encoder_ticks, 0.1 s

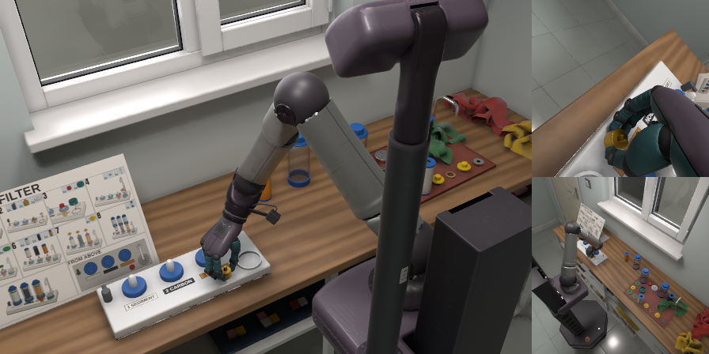R joints -33 40 -15 109 66 52 -137, 394 249 854, 0 0 -100, -28 96 0, 18, tips 15 29 124, 24 61 125, 7 63 125, -10 41 63, -21 40 57. Torso joints 672. Base. Camera -507 595 1868, 70 -37 -61, -49 -87 -4
1676,2503,1882,3289,2799,2639,492,18,15,29,124,24,61,125,7,63,125,-10,41,63,-21,40,57,672,0,0,2048

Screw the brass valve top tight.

1662,2443,1903,3417,3091,2446,517,3,17,47,119,22,54,123,5,53,122,-10,41,61,-20,41,55,673,0,0,2048
